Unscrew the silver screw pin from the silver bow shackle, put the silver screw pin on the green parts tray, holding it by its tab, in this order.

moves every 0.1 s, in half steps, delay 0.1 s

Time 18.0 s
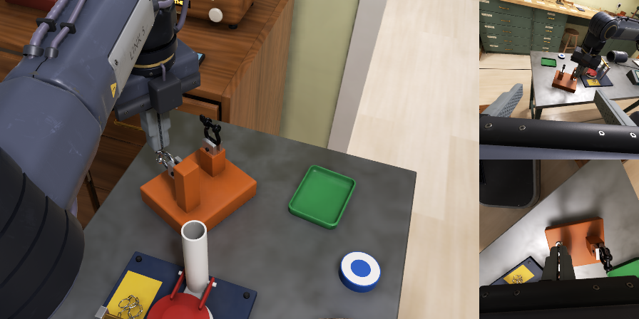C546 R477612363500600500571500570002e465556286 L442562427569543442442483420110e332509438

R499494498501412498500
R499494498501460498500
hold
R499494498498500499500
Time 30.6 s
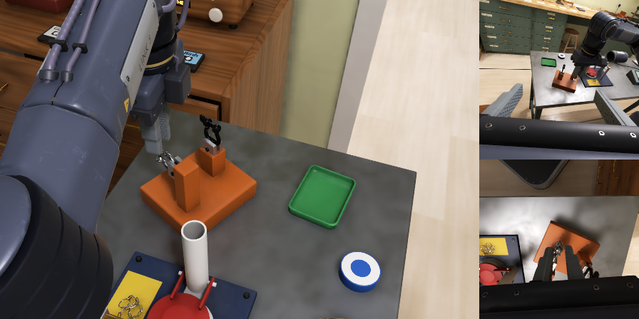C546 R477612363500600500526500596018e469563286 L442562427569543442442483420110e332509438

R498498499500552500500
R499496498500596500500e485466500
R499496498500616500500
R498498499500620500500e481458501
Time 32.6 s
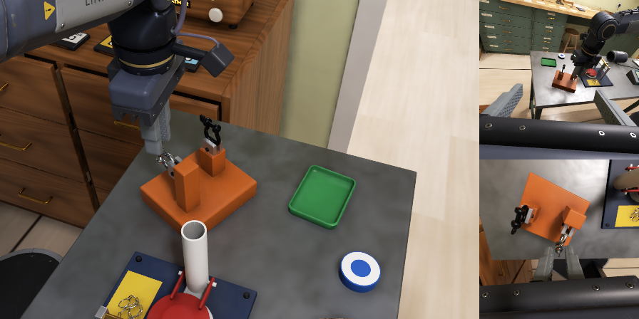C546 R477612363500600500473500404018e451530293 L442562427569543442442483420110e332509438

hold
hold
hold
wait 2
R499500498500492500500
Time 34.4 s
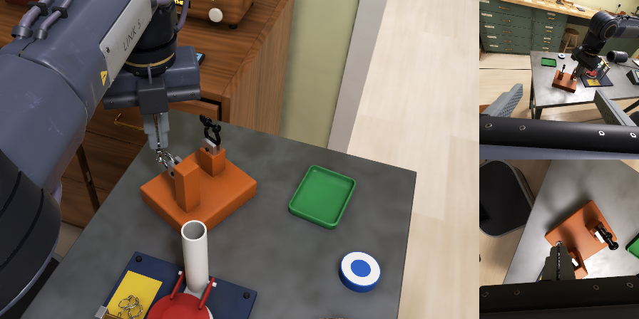C546 R477611363500600500595500531002e464552286 L442562427569543442442483420110e332509438

R499496498498378499500
R499494498498388499500e518540501
R499494498500430500500
R499494498500474500500
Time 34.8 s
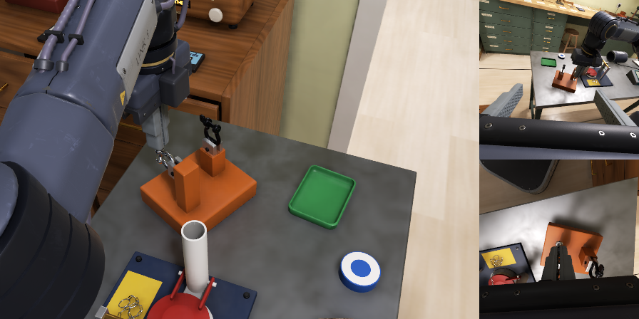C546 R477611363500600500537500593002e468561286 L442562427569543442442483420110e332509438

hold
hold
R498498499500500500500
hold
hold
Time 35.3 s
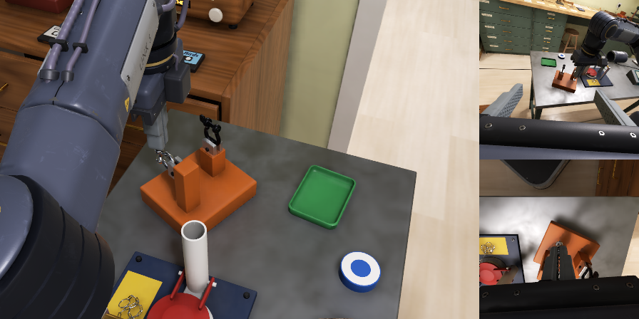C546 R477611363500600500526500597002e469563286 L442562427569543442442483420110e332509438

hold
R498498499500500500516
hold
hold
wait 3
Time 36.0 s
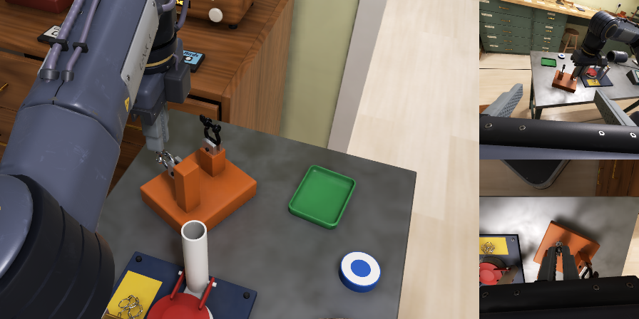C546 R477611363500600500526500597016e469563286 L442562427569543442442483420110e332509438

R498500499500504500500
R498498499501542498500
R498496499501590498500e486468498
R499496498500614500500
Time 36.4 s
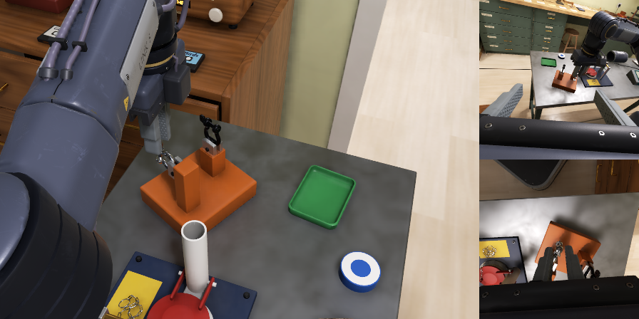C546 R477611363500600500538500593018e468561286 L442562427569543442442483420110e332509438

R499498498500618500500e481458501
R498500499500620500500
R498500501500620500500e480458505
R498500499500618500500
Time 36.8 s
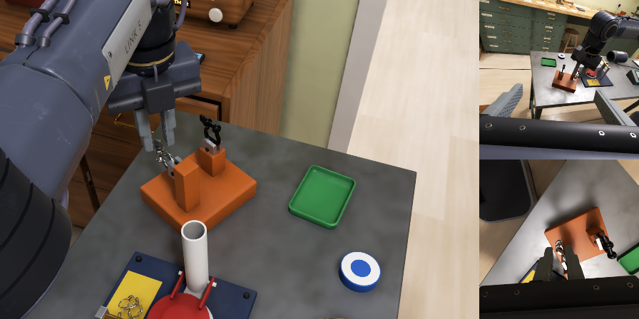C546 R477611363500600500595500530018e464552286 L442562427569543442442483420110e332509438

R498500499502620501500e477458506
R498498499502620501500
R498498499500620500500e476458512
R498498499500620500500
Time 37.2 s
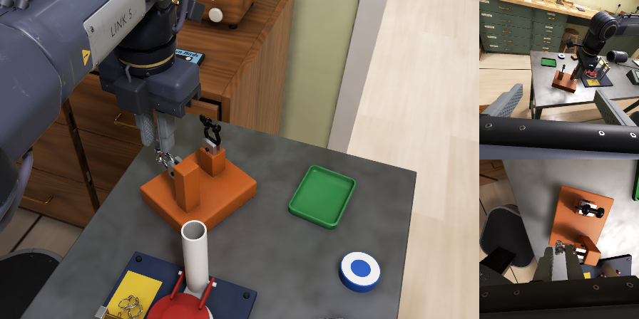C546 R477612363500600500583500445018e459542288 L442562427569543442442483420110e332508438

R498498499500622500500e475462516
R498498499500622500500
R498498499500618500500e477466516
R498498499501578498500
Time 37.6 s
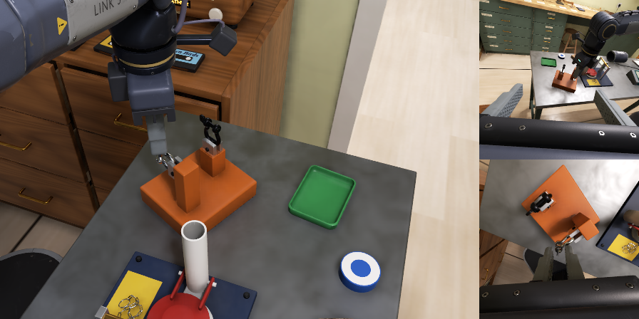C546 R477612363500600500508500400018e453533292 L442562427569543442442483420110e332509438

R498498499501530498500
hold
hold
R498500499500500500482
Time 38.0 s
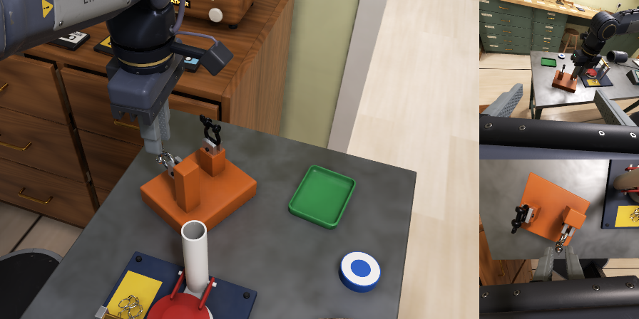C546 R477611363500600500473500404018e451530293 L442562427569543442442483420110e332509438

hold
hold
hold
hold
R499498498
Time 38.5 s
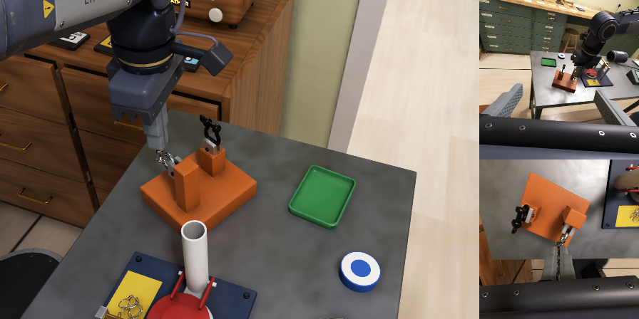C546 R477612363500600500473500404002e451530293 L442562427569543442442483420110e332509438

R499498498500496500500
R499498498500464500500
R499498498500424500500e518526486
R499498498500400500500
R499498498500394500500e525538484
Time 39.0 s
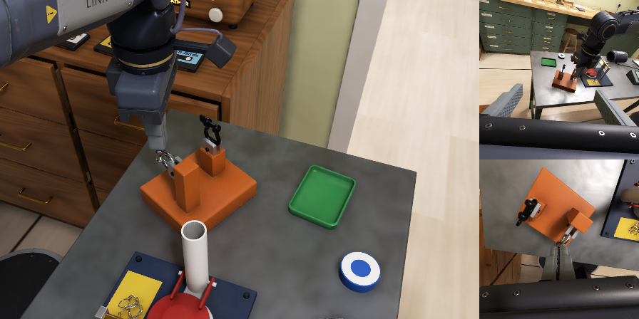C546 R477612363500600500500500400002e452533292 L442562427569543442442483420110e332509438

R499498498498392499500
R498498499498394499500e526540489
R498498499498396499500
R498498499500394500500e526542491
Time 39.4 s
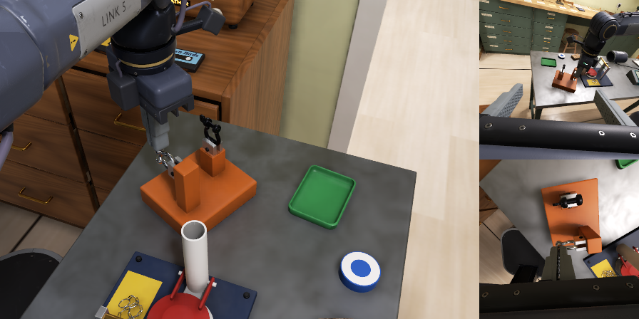C546 R477612363500600500571500429002e457540289 L442562427569543442442483420110e332509438

R498498499500394500500
R498498499500394500500e523542494
R498498499498394499500
R498496499500396500500e521540498
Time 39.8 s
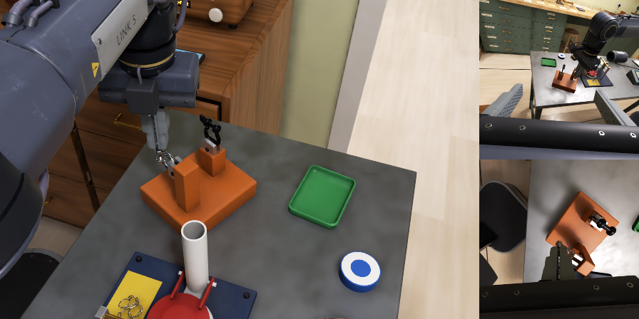C546 R477611363500600500600500501002e462549287 L442562427569543442442483420110e332509438

R498496499500394500500
R498496499500394500500e518538501
R498494499498396499500
R498494499500396500500e518538503
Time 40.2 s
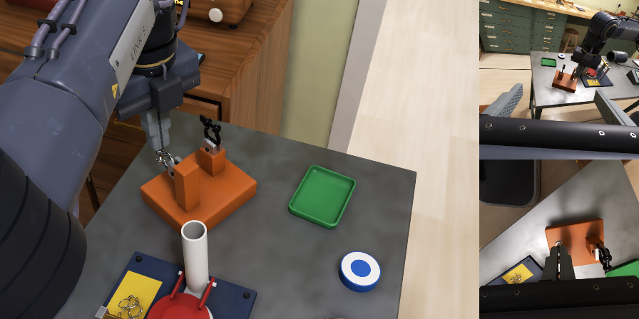C546 R477611363500600500571500571002e466557286 L442562427569543442442483420110e332509438

R498494499501432498500
R498494499501472498500
hold
hold
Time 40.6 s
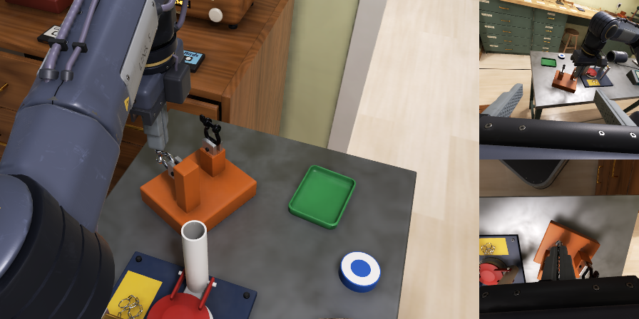C546 R477611363500600500526500596002e469563286 L442562427569543442442483420110e332509438

R498498499500500500500
hold
hold
hold
R498498499500500500516
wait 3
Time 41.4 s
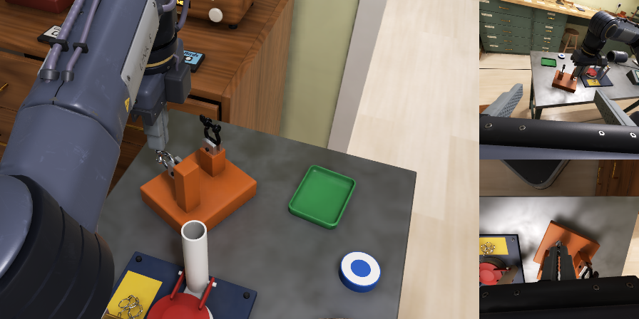C546 R477611363500600500526500597010e469563286 L442562427569543442442483420110e332509438

hold
R498498499500532500500
R498496499500580500500e488470499
R499496498500612500500
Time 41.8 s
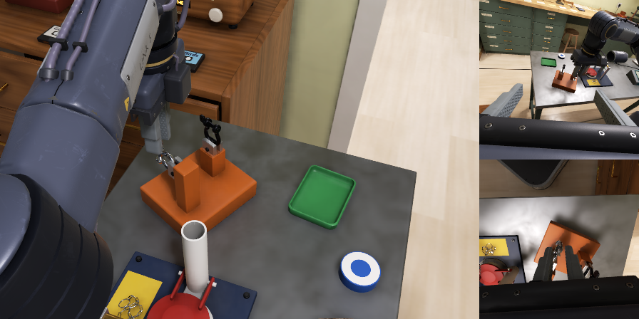C546 R477611363499600500534500594018e468562286 L442562427569543442442483420110e332509438

R499498498500620500500e481458501
R498500499500620500500
R498500501500622500500e480458505
R498500499500622500500
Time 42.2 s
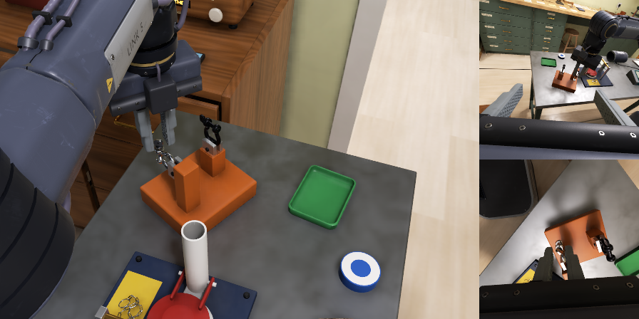C546 R477611363500600500593500536018e464552286 L442562427569543442442483420110e332508438

R498500499500622500500e477458508
R496498499500620500500
R498498499500620500500e476458512
R498498499501622498500
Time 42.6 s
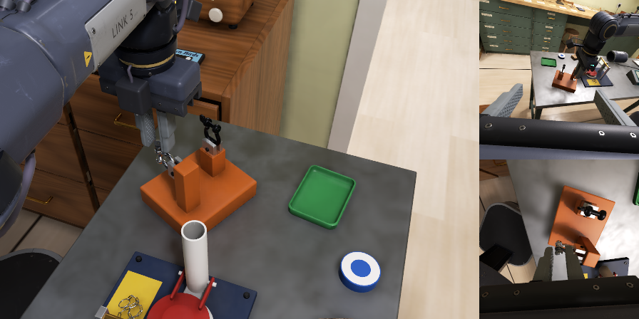C546 R477612363500600500586500449018e459543288 L442562427569543442442483420110e332509438

R498498499501620498500e475462514
R498498499500618500500
R498498499502622501500e477466516
R498498499502590501500
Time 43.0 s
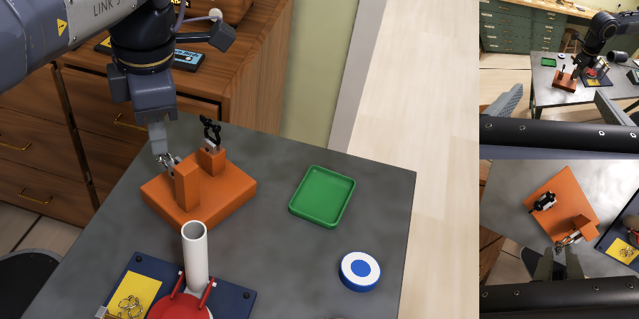C546 R477612363500600499514499401018e453534291 L442562427569543442442483420110e332509438

R498498499500540500500
R498498499500510500500
hold
hold
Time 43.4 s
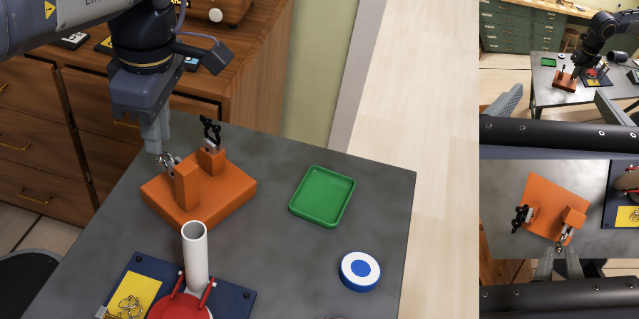C546 R477611363500600500473500404018e451530293 L442562427569543442442483420110e332509438

hold
R500500500500500500482
hold
R498498499
hold
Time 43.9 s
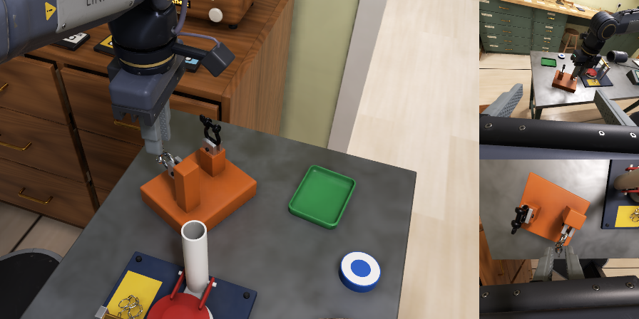C546 R477612363500600500473500404018e451530293 L442562427569543442442483420110e332509438

hold
hold
R499500498500488500500
R499498498500444500500
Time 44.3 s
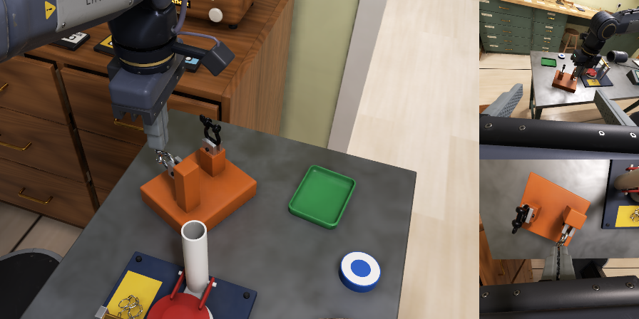C546 R477611363500600500473500404002e451530293 L442562427569543442442483420110e332509438

R499498498500402500500e523532484
R499498498500382500500
R499498498500380500500e528542483
R499498498499380498500e529546485
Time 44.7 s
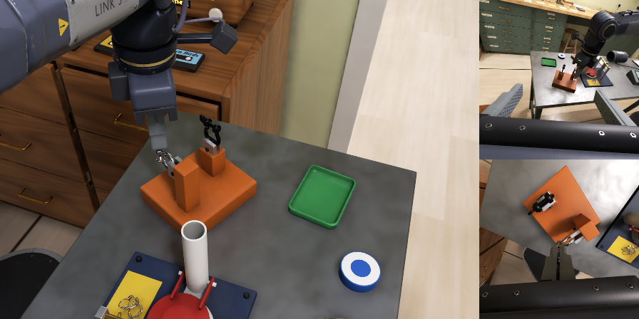C546 R477611363500600500533501406002e455536290 L442562427569543442442483420110e332508438

R499498498499380498500
R499498498500380500500e526544491
R499498498500378500500
R499498498500380500500e524546494
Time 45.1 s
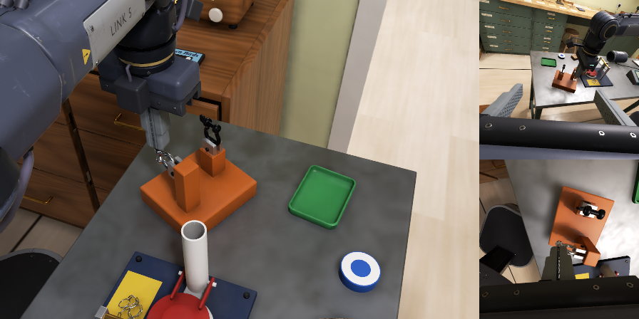C546 R477611363500600500595500467002e460545287 L442562427569543442442483420110e332509438

R499498498498378499500e526550495
R499496498498380499500
R499496498500382500500e521544500
R499496498500378500500
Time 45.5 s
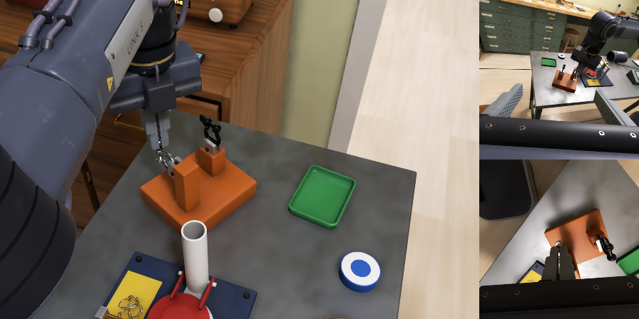C546 R477611363500600500585500553002e465555286 L442562427569543442442483420110e332509438

R499494498501392498500e517538505
R499494498501436498500
R499494498500476500500
hold
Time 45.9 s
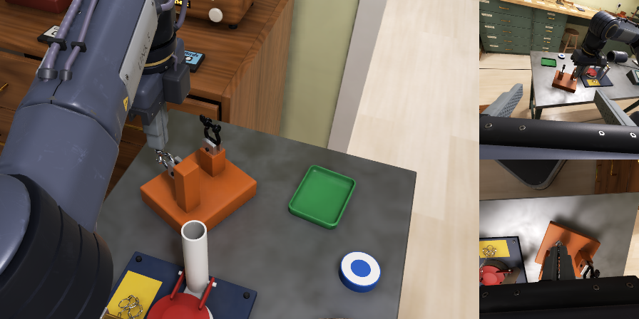C546 R477611363500600501528499596002e469563286 L442562427569543442442483420110e332509438

hold
R498498499500500500500
hold
hold
hold
R498498499500500500516
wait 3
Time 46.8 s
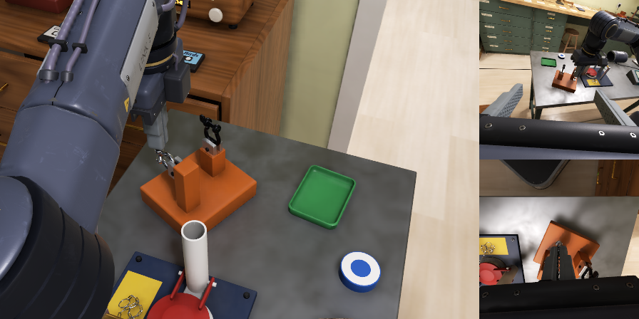C546 R477611363500600500526500597002e469563286 L442562427569543442442483420110e332508438

hold
hold
R498498499500506500500
R498498499500546500500
